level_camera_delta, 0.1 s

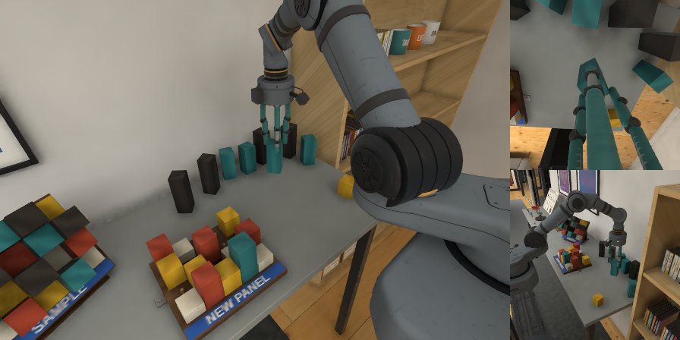R 44 406 723, -1 100 1, -2 -1 100, 51. Base. Camera 557, -3 57 82, 100 5 0

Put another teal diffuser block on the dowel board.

R477482457499508499481 B500500500
